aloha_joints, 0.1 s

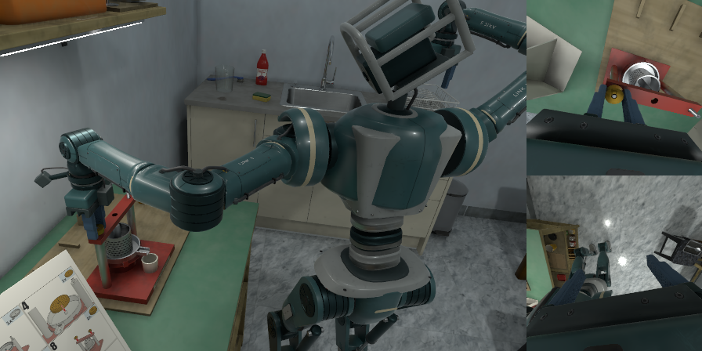R joints 7 134 28 108 -36 101 -147, 292 -297 1291, 0 0 -100, 0 -100 0, 110. L joints 87 135 -87 95 -88 90 -148, 62 672 1008, 0 0 -100, 95 -30 0, 29. Torso joints 426. Base. Camera -639 503 1533, 84 -26 -49, -25 -97 8
[1.519, 2.355, -1.522, 1.655, -1.535, 1.578, -2.577, 0.26, 0.119, 2.342, 0.481, 1.890, -0.628, 1.767, -2.567, 1.00, 0.426, 0.000, 0.000, 0.000]

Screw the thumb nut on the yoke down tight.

[1.516, 2.354, -1.519, 1.656, -1.533, 1.579, -2.585, 0.17, 0.119, 2.341, 0.481, 1.890, -0.629, 1.767, -2.568, 1.00, 0.426, 0.000, 0.000, 0.000]
